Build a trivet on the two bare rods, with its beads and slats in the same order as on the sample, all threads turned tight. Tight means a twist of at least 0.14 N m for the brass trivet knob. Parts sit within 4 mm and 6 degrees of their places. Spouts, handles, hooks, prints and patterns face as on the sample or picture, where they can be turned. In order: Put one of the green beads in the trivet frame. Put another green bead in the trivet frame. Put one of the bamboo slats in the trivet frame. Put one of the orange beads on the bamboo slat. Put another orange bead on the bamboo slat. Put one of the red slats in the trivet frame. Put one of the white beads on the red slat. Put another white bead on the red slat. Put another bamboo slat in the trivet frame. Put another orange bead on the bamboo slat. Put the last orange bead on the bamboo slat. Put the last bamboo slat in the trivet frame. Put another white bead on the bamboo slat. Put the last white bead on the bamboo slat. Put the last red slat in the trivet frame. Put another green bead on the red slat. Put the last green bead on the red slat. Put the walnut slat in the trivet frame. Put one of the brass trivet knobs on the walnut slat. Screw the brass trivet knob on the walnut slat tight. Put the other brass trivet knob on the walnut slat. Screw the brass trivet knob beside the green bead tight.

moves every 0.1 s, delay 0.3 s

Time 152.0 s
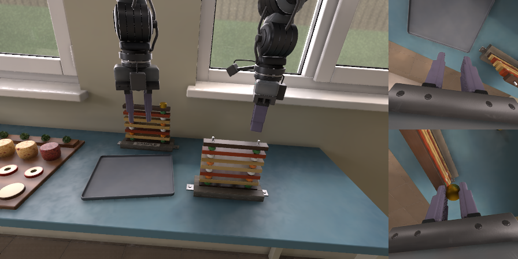C527 R546556370500600500522500598024e603443387 L469553367500600500596500528030e400461356

R500503498500465500500e491493501
R500500500500459500500
R500500501499458500500e500498500
R500500500499458500500
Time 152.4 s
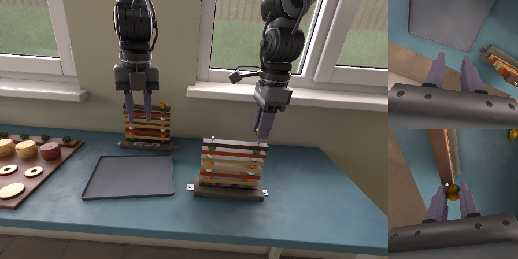C527 R547559366500600500494500600024e602443387 L469553366500600500596500528030e400461356

R501499500500458500500e499499500
R500499501500458500500e503504500
R500500500500461500500
R500500500500475500500
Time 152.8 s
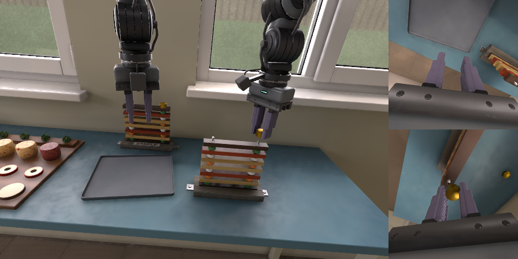C527 R548559366500600500436500576024e600441387 L469553366500600500596500528030e401461356

hold
R500500500
hold
hold
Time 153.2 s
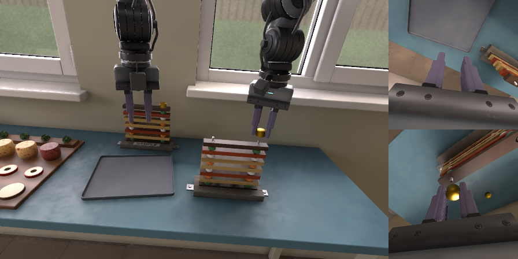C527 R548559367500600500408500540024e600441387 L469553366500600500596500528030e400461356

hold
R498503494
R497505489
R497505491
R499503497
R500503501
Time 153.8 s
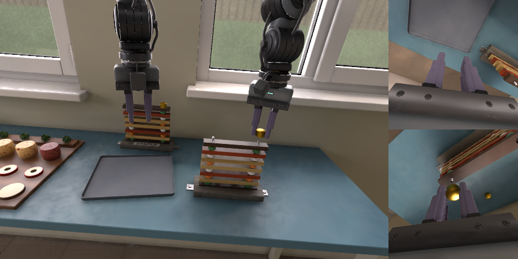C527 R547559366500600500408500540024e600442387 L469553367500600500596500528030e400461356

R500504501
hold
hold
R500500500
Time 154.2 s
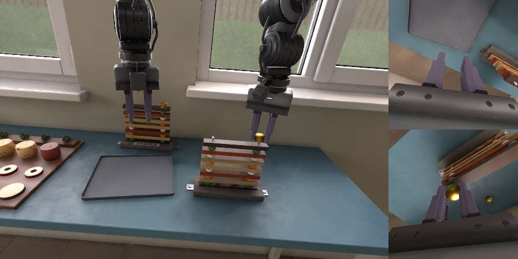C527 R547561363500600500408500540024e598444387 L469553367500600500596500528030e400461356

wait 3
R500501500
R500502500
R500503500
R500502500500503500500
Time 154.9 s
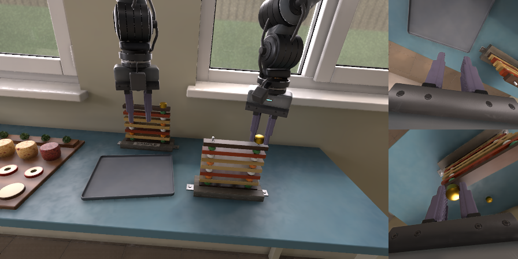C527 R547562363500600500408500540024e598444387 L469553366500600500596500528030e400461356

R500501500500521500500
R500501500500541500500
R500501500500551500500
R500501500500553500500
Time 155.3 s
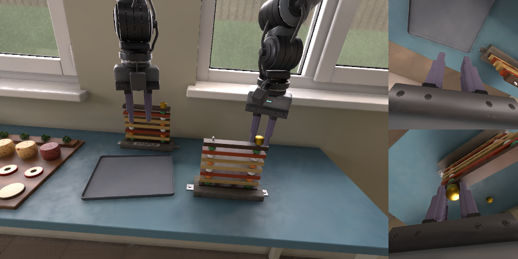C527 R547563363500600500409500542024e598445387 L469553367500600500596500528030e400461356

R500501500500552500500
R500501500500552500500
R500501500500552500500
R500501500500552500500e507512497
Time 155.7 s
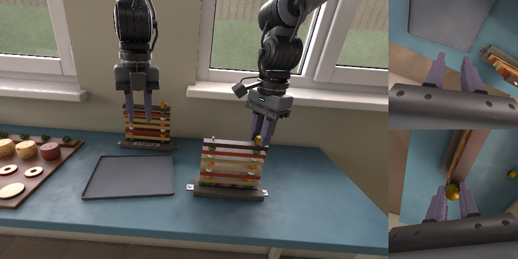C527 R547563363500600500457500590024e603451387 L469553366500600500596500528030e400461356

R500501500500552500500
R500501500501552500500
R500501500501552500500
R500501500500552500500
